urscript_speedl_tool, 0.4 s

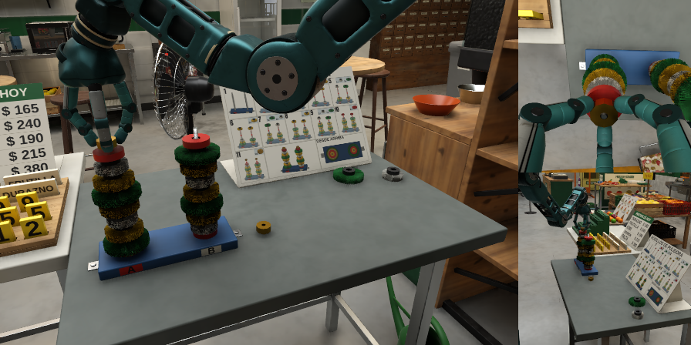R -259 204 579, 0 100 0, 99 0 -14, 29, tips 0 -23 152, 19 11 153, -20 12 153. Base. Camera 452, -1 42 91, 100 2 0

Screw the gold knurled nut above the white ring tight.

speedl(in_tool([0.001, 0.000, 0.001, 0.00, 0.01, -1.64]), a=5)
rq_move(198)
set_thumb([0.000, -0.006, 0.001])
set_index([0.004, 0.004, 0.001])
set_middle([-0.004, 0.003, 0.000])
set_base([0.000, 0.000, 0.000])
